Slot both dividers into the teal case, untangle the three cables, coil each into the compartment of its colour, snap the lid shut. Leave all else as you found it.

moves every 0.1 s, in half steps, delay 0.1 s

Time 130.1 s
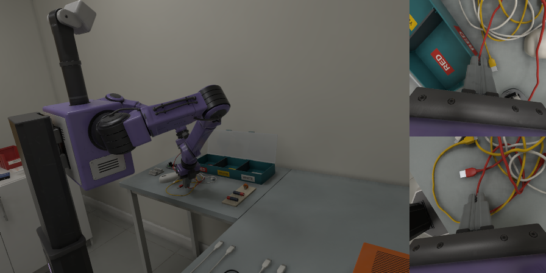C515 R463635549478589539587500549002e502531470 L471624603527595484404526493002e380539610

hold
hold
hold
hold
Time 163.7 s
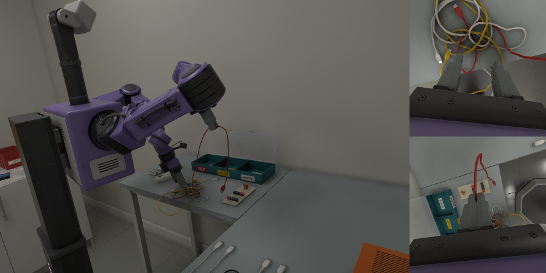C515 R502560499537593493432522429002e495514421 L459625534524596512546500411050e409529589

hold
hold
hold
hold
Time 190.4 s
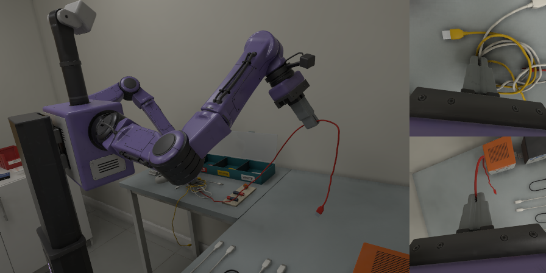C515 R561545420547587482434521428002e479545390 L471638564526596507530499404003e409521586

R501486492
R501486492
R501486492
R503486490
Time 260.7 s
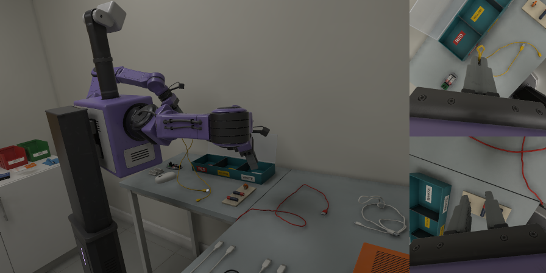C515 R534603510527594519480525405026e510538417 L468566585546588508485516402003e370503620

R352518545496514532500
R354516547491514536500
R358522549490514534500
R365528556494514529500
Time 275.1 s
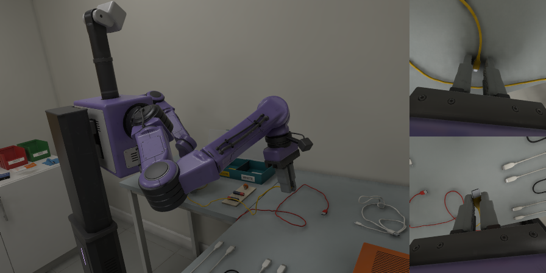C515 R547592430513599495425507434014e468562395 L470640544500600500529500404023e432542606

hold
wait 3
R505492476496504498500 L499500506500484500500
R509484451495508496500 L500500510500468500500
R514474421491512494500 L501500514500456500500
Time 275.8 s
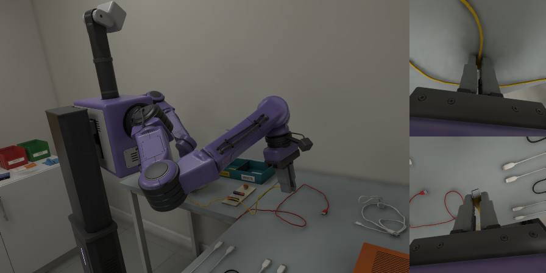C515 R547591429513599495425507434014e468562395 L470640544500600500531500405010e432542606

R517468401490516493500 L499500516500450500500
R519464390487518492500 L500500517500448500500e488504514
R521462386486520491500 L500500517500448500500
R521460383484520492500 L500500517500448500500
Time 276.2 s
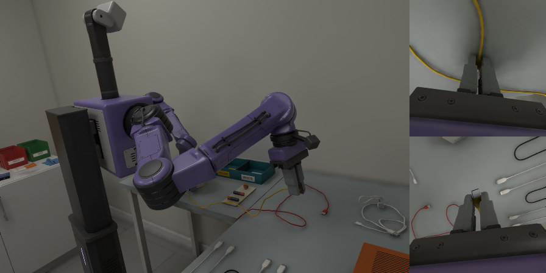C515 R549587416516598489421506439014e466560394 L470640547500600500553500415010e430544608

R520460384484518492500 L500500517500448500500
R518460388484518492500 L500500517500446500500
R514460393487514492500 L502500516500446500500
R513460399487512492500 L502500516500446500500
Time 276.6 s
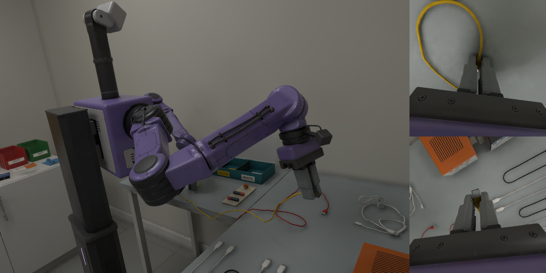C515 R553581398519596480415505447014e465557393 L470640549500600500575500434010e428545610

R511460403488508494500 L502500516500448500500
R509460407489508495500 L500498517500448500500
R509460410489506495500 L500498517500448500500
R507460411489506495500 L500500517500448500500
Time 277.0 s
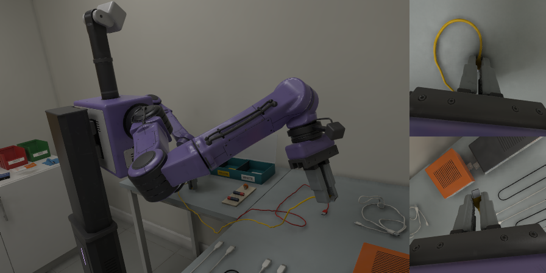C515 R554575382520594473413505452014e465554393 L470640552500600500591500458010e426547612

R507460411488506497500 L500500517500448500500
R506460409489506498500 L500500517500448500500
R507460411490506497500 L500500517500448500500
R506462416490506497500 L502500516500448500500
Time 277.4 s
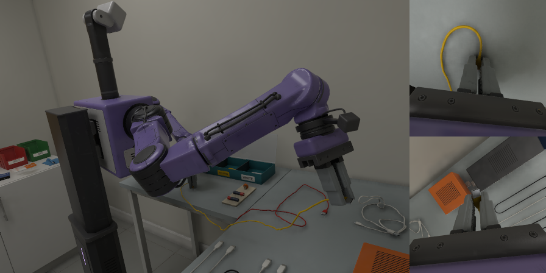C515 R556569368521592468411504454014e467551393 L470640554500600500599500484010e424548614

R505466425490504497500 L500500517500446500500
R502476449 L502500516500446500500
R502488472 L500500517500448500500
R499494488 L500500517500448500500
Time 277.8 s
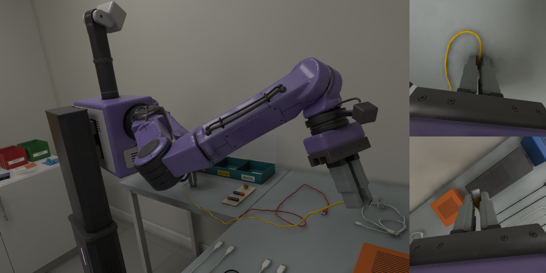C515 R556564357521591463410503456014e470548393 L471640557500600500599500513010e421550616

R499498496 L500500517500448500500
L500500517500448500500
L500500517500448500500
L500500517500448500500
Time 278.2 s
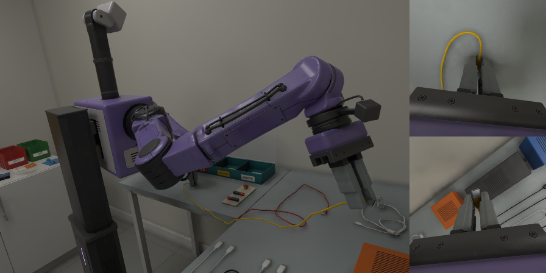C515 R556563355521590462410503456014e470548393 L471640560500600500592500540010e419552617

L502500516500450500500
L502500513500462500500
hold
L500500503
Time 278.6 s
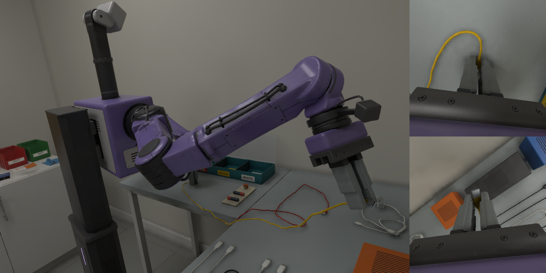C515 R556563355521590462410503456014e470548393 L471640562500600500578500563010e416554618

hold
hold
hold
R498496501499502498500 L498500501500546500500
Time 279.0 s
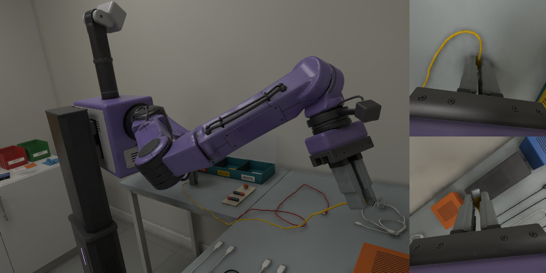C515 R556563355521590462410503456014e470548393 L471640562500600500575500566010e416555618

R498494501 L500502503500590500500
R497492500 L500502503500628500500
R498494497 L501500502502642499500
R499494496 L501500502500648500500
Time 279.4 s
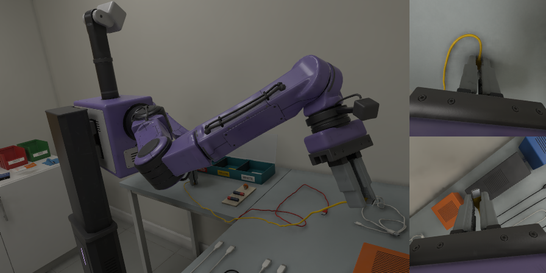C515 R556562355522590462410503457014e470548393 L471640562500600500596500527010e417552618

R501496494 L498500501500650500500
R502496496 L498500501501652502500
R502496496 L498500501500652500500
R502496496 L500500500500652500500
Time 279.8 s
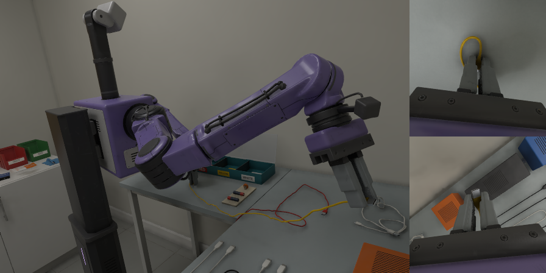C515 R556562354521590462410503457014e470548393 L471640563500600500586500449010e420546617

R501496494 L501500502500652500500
R501496494 L501500502500650500500
R501496494 L500500500500650500500
R501496494497500500500 L498500501500650500500
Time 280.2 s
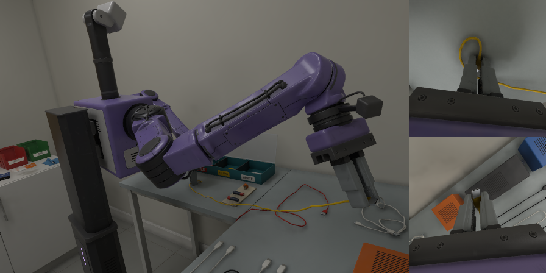C515 R556561353522590462410503457014e471547393 L471640563500600500523500403010e423540615

R500498500 L498500501500652500514
R496506515500500500500 L498500501500652500500
R490518534503498500500 L501500502500652500518
R486528552506498501500 L500500500500652500500
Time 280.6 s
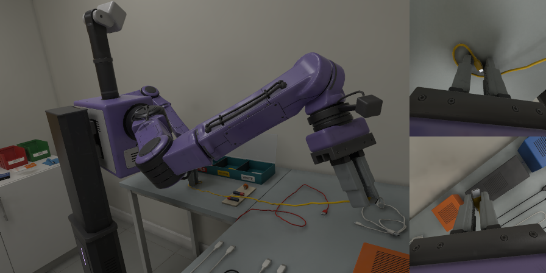C515 R556561354522590461410503457014e471547393 L471640563500600500446500416035e425536613

R483534562508498501500 L500500500500652500512
R481538569510498503500 L500500500500652500500
R480542574510496503500 L500500500500652500512
R479544580511496505500 L500500500501652502500
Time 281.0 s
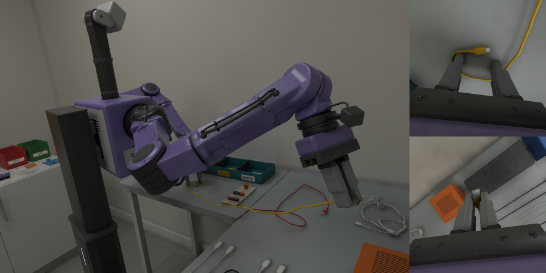C515 R554567363522591464410504456014e466550393 L471640563500600500402501482059e427532610

R477548584511496505500 L500498500501650502511
R477546584512496503500 L500500500501650502500
R477546581511496505500 L500500500498650501509
R478542578511496505500 L498500501498652501500
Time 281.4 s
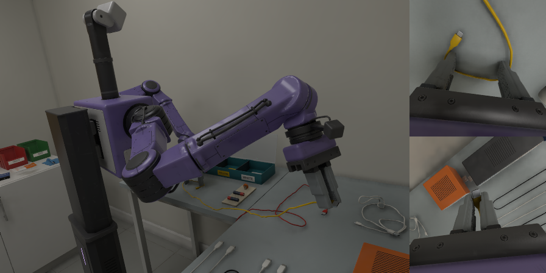C515 R551574376521593470411505454014e462554393 L471640563500600501419500558079e429529608

R478542575510498503500 L498500501500652500500
R481536566510498503500 L498500501500652500500
R484530553 L500500500500644500500
R490520534 L500498500500606500500e508486487
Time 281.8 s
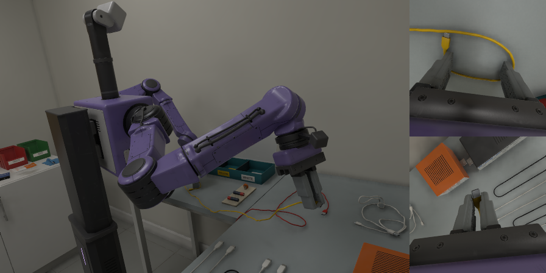C515 R548580387520595475412506453014e459558393 L471640563500600500486500599080e429527606

R496510518 L500500500501562502500
hold
R500500503 L500500500500510500500
hold
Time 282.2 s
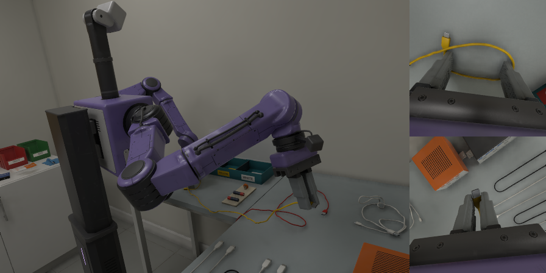C515 R547582390519595476412506453014e458559393 L471640563500600500522500598080e430525605

hold
hold
hold
hold
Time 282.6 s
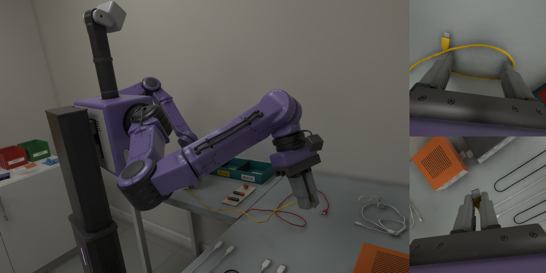C515 R547582390519595476412506453014e458559393 L471640563500600500523500597080e430525605

hold
hold
hold
hold
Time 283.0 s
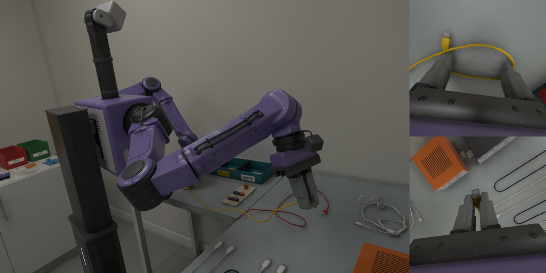C515 R547582390519595476412506453014e458559393 L471640563500600500523500597080e430525605

R510516517503498500500
R523536538504494502500
R541562564507490503500
R553578583507488503500 L501500502500496500494
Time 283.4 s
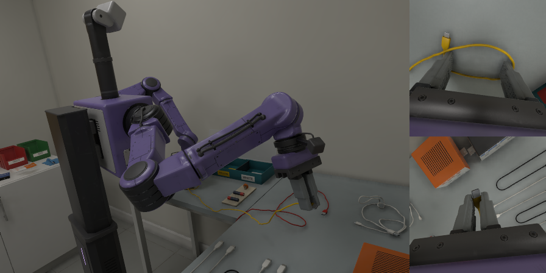C515 R549585393519596477413506452014e459560394 L471640563500600500523500597080e430525605

R561590594508486501500 L501498502500472500500
R562592599508486501500 L501494502500440500493
R556582590508486501500 L498486501500404500500
R546568578507488500500 L498474501500380500494
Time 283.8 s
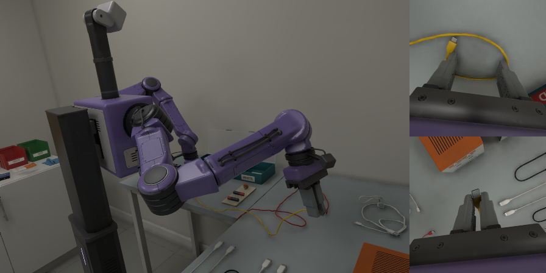C515 R558599407519597482416506446014e467564396 L471640563500600500505500600066e430525605

R529546550 L498450501500374500500
R516524528504496499500 L500428500500374500460
L500414500500370500460
L497416500500362500469
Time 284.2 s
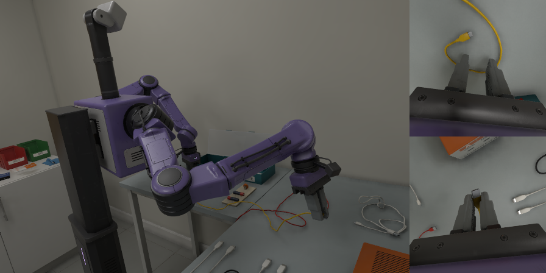C515 R563606415519597486418508443014e473567398 L471632563500600500443500582020e427523607

L497438502500352500500e474468509
L497464502500348500500e483482507
L498486504500346500500e492496506
L500496503500344500500e495504506
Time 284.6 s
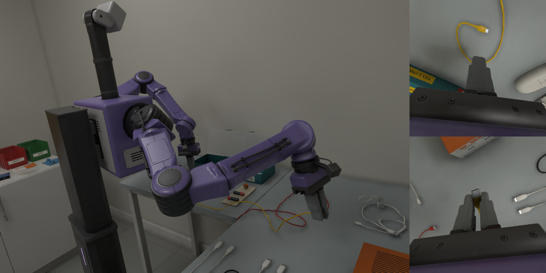C515 R563606415519597486418508443014e473567399 L471623563500600500402500518000e423517609

L497500502500344500500
L497500502500344500500
L497500502500344500500
L498500504500344500500
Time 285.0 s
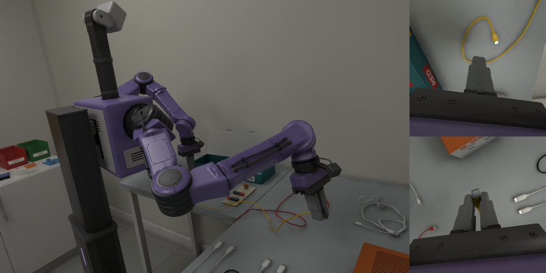C515 R563606415519597486418508443014e473568399 L470623564500600500420500440000e422518611

L498500504500344500500
L498500504502344499500
L497500502502346499500e496504505
L497500502502346499500
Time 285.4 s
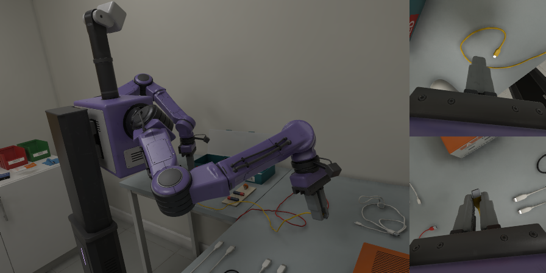C515 R563606415519597486418508443014e473568399 L470623564500600500491500400000e421520612

L498500504500344500500
L498500504500344500500
L498500504500344500500
L497500502500344500500
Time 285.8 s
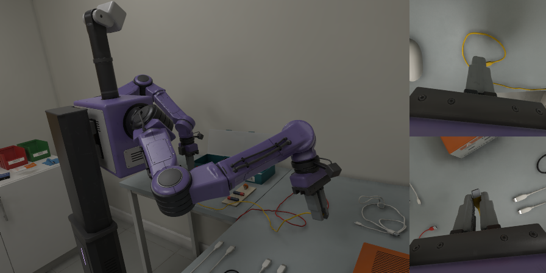C515 R563606415519597486418508443014e473567399 L470623565500600500567500426000e420521614

L497500502502344499500
L498500504502344499500
L500500503500344500500
R500500500 L500500503500352500500
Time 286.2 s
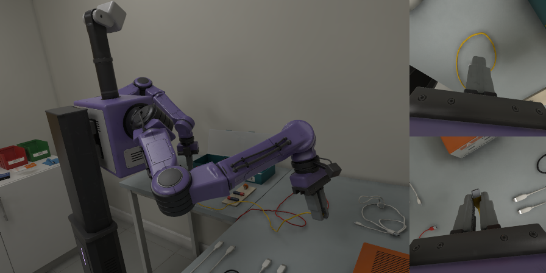C515 R563606415519597486418508443014e473567399 L469623565500600501600500500000e419524616

L500500503500390500500
L498500501
hold
L499500498500490500500
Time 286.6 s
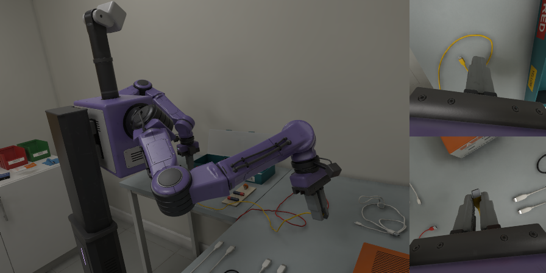C515 R563606415519597486418508443014e473567399 L469623565500600500585500553000e418527617

hold
hold
L498500501
L500504500
L510520493
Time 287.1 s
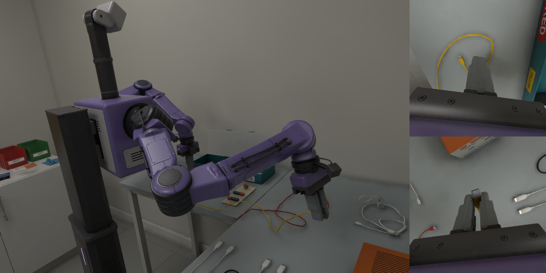C515 R563606415519597486418508443014e473567399 L469623565500600500583500556000e417527617

L519542486e531522482
L526564481
L526576481
L518580487
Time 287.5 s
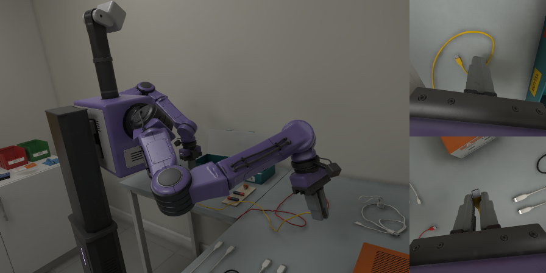C515 R563606415519597486418508443014e473567399 L472629563499600500583500555000e421530615

L510574493499508498520
L503552498499546498500
L499528498499590498530
L499510498499624498500
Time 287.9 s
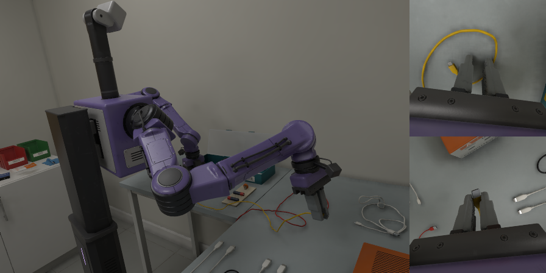C515 R563606415519597486418508443014e473567399 L474640562500600500589500546034e426537612

L498504497500642500520
L498504497500650500500
L499504498500654500516e514474482
L498504497500654500500
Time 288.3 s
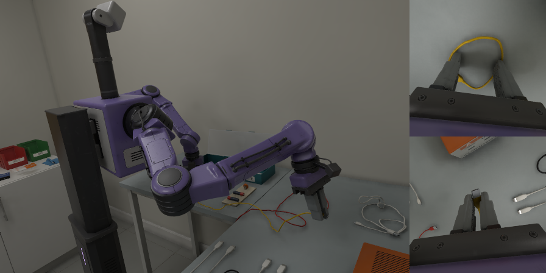C515 R563606415519597486418508443014e473567399 L474640562500600500597500475069e427535611

R498500501 L496504498501654502510
R489502513501500502500 L495502496501654502500
R479504525502500503500 L495502496501654502500
R470508537 L493502497501654502500
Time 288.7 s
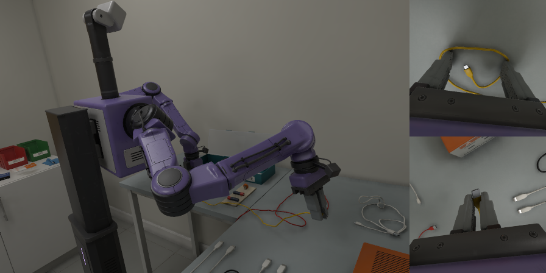C515 R562606416519597487418508443014e473567399 L474640561501600500548499412082e429531608

R466508542504498505500 L494504499501654502500
R465508543504498505500 L496504501501654502500
R465508543505498506500 L496504501501654502500
R465508543505498506500 L497504502503654500500
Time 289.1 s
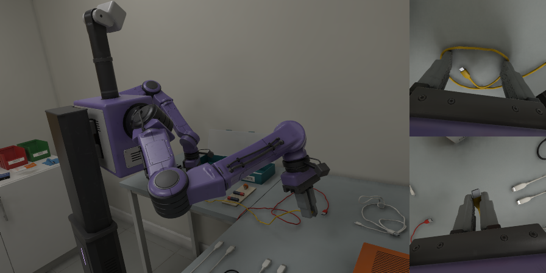C515 R557607422517598488419507442014e471568398 L473640561501600499468499405082e430529607

R464510546 L497502502503654500500
R464508546504500505500 L498502504503654500500e510484483
R464508546504500505500 L498504504503654500500
R465508543505498506500 L498504504502654499500
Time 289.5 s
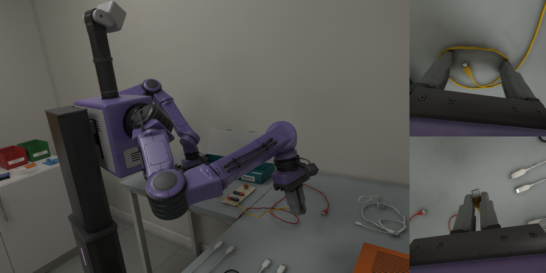C515 R552609429515598490419506442014e470569398 L473640561500600499409500458082e431527605

R465510543505498506500 L498504504502654499500
R466508545503498508500 L499504506502654499500
R466508545 L501504504502654499500
R466508545504498505500 L501504504500654497500e504490492
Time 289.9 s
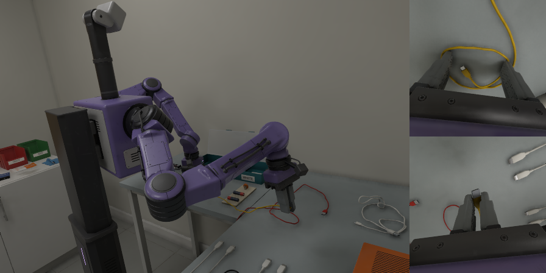C515 R547610435512599492419505442014e469570398 L473640561499600500407500537082e431526604

R466508545505500506500 L502504503499654498500
R466508545 L502504503499654498500
R466508545505500506500 L502504503499654498500
R466510545504498505500 L502504503499654498500
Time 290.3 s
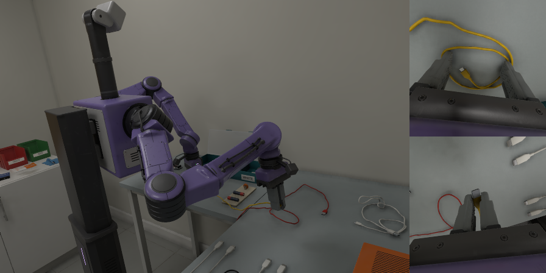C515 R541611442509599494419504441014e468570398 L473640561499600500463500593082e432525602

R469508542504498505500 L502504503499648498500
R476506532 L503504500499610498500
R486504518502500503500 L503504500499566498500
hold
